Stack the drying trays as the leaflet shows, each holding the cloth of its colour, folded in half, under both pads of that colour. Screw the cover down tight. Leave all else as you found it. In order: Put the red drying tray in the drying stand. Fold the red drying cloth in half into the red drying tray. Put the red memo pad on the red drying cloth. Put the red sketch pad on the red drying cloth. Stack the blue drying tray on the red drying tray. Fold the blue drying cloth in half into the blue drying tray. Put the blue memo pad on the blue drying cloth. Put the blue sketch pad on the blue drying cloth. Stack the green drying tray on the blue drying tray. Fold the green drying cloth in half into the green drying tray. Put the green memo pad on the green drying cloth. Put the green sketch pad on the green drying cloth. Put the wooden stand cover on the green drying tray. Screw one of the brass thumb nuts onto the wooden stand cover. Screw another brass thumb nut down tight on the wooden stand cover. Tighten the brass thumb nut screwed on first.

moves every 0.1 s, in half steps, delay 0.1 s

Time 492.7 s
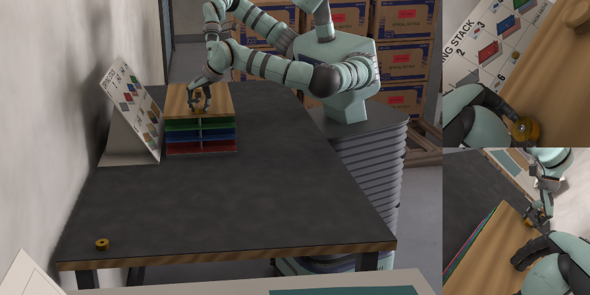C523 R490598667500600499486499401045t513511605i517568605m503568605e507552762 L479615601500600500596500473013t513478604i512442605m506463559e569586568

hold
Lt497484495i503516495
Lt498483496i503516495
Lt499482496i504517495
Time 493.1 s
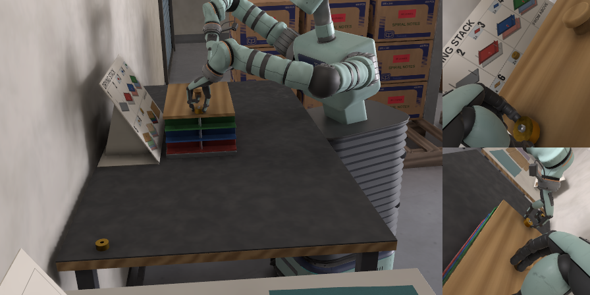C523 R490598667500600499486499401045t513511605i517568605m503568605e507552762 L479615601500600500596500473012t508477604i515443605m506463559e569586568

Lt499481496
Lt500481496i502518495
Lt502481497i500518495
Lt504482497i499518495
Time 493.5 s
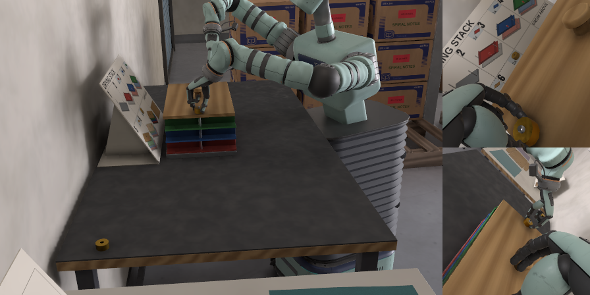C523 R490598667500600499486499401045t513511605i517568605m503568605e507552762 L479615601500600500596500473006t501473604i523445606m506463559e569586568

Lt497499500i503503499
Lt496502500i504500500
Lt496504500i503499500
Lt499505500i499497500
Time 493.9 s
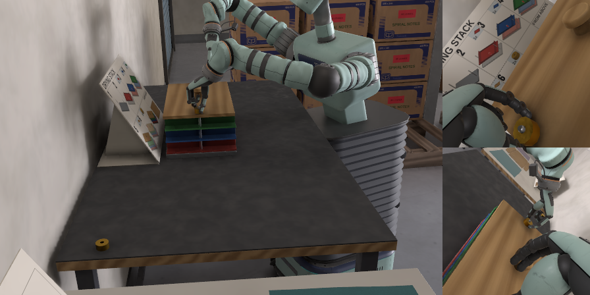C523 R490598667500600499486499401045t513511605i517568605m503568605e507552762 L479615601500600500596500473006t497473604i528446606m506463559e569586568

Lt507507500i493494500
Lt514508500i487493500
Lt516506500i486495500
Lt511501499i491501499
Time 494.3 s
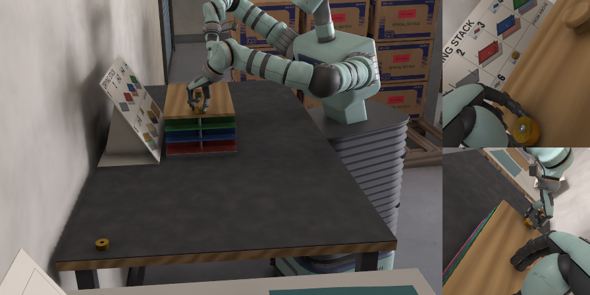C523 R490598667500600499486499401045t513511605i517568605m503568605e507552762 L479615601500600500596500473017t509481604i516438606m506463559e569586568

Lt505492498i497509498
Lt502484497i501516497
Lt501483496i502517496
Lt497485496
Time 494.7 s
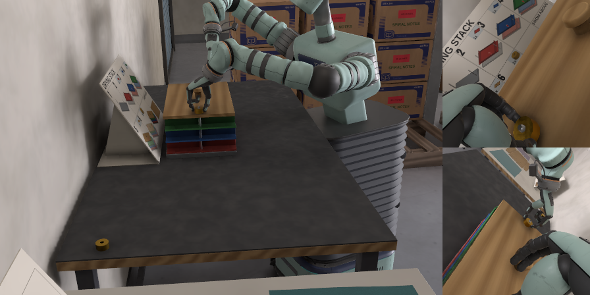C523 R490598667500600499486499401045t513511605i517568605m503568605e507552762 L479615601500600500596500473012t514477604i513442605m506463559e569586568

Lt496485496
Lt496484496i503516495
L502498500t497483496i504517495
Lt498482496i505517495
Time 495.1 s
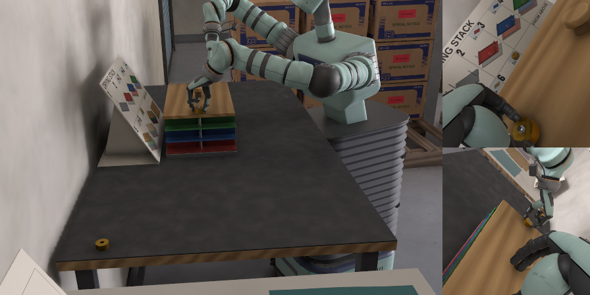C523 R490598667500600499486499401045t513511605i517568605m503568605e507552762 L479615601500600500596500473012t509477604i515442605m506463559e569586568

Lt499481496i504518495
Lt500481497i501518495
Lt502482497i498518495
Lt504483497i496518495
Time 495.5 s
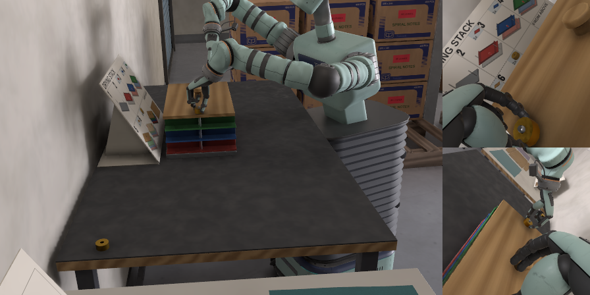C523 R490598667500600499486499401045t513511605i517568605m503568605e507552762 L479615601500600500596500473005t501472604i524446606m506463559e569586568

Lt496500500i503502500
Lt495503500i504499500
Lt497505500i502497499
Lt503507500i496494499
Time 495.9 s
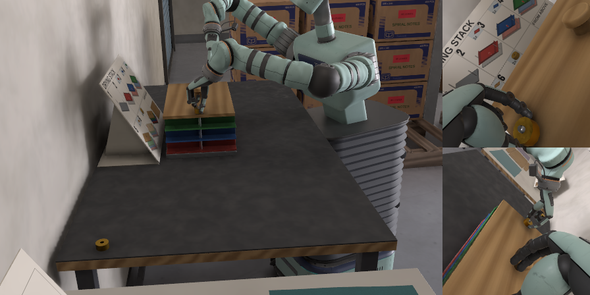C523 R490598667500600499486499401045t513511605i517568605m503568605e507552762 L479615601501600500596499473007t497473604i529445606m506463559e569586568

Lt511508500i489493500
Lt515507500i484494500
Lt513503499i488498500
Lt507496499i494505499
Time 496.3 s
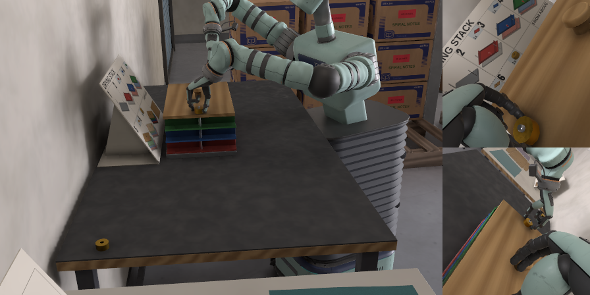C523 R490598667500600499486499401045t513511605i517568605m503568605e507552762 L479615601500600500596500473018t511481604i514438605m506463559e569586568

Lt503487498i500514498
Lt501483496i502518496
Lt498485496
Lt498485496i503516496
Lt498484496
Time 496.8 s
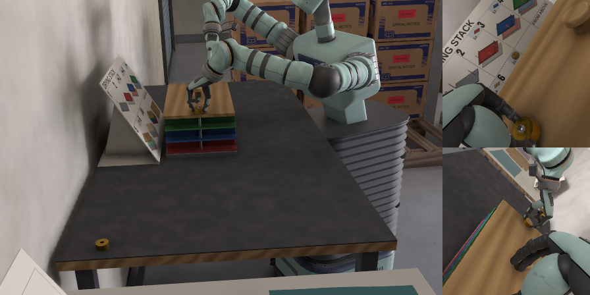C523 R490598667500600499486499401045t513511605i517568605m503568605e507552762 L479615601500600500596500473012t512477604i512442605m506463559e569586568

Lt497483496i504517495
Lt497482496i504517495
Lt498482496i504518495
Lt499481496i502519495
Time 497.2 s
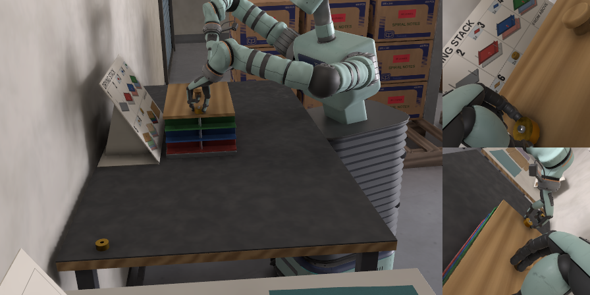C523 R490598667500600499486499401045t513511605i517568605m503568605e507552762 L479615601500600500596500473011t507476604i517442606m506463559e569586568

Lt501481497i500519495
hold
Lt495498500i503504499
Lt494501499i505501499
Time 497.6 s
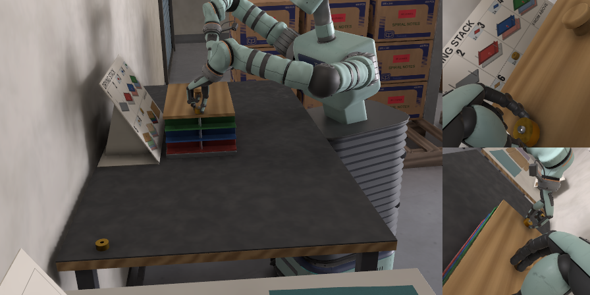C523 R490598667500600499486499401045t513511605i517568605m503568605e507552762 L479615601500600500596500473006t501472605i524445606m506463559e569586568

Lt495502499i504500499
Lt500505500i499497500
Lt508508500i492494500
Lt515508500i486493500
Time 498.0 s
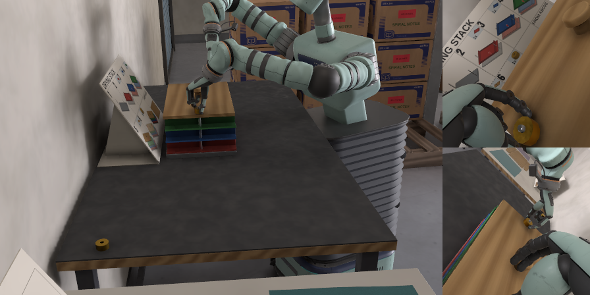C523 R490598667500600499486499401045t513511605i517568605m503568605e507552762 L479615601500600500596500473010t497475604i527443606m506463559e569586568

Lt515506500i486496500
Lt510499499i492502499
Lt505490498i498511498
Lt502484496i502517496
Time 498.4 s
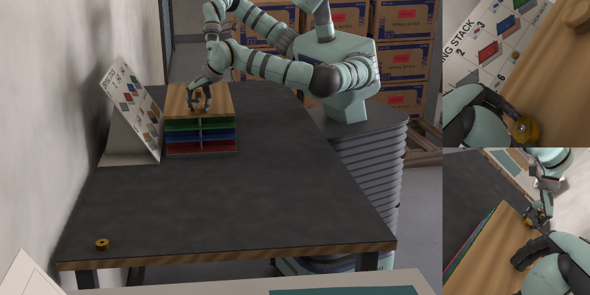C523 R490598667500600499486499401045t513511605i517568605m503568605e507552762 L479615601500600500596500473016t513480604i513440605m506463559e569586568

Lt497484496i502517496
hold
Li502516496
Lt498484496i504517495
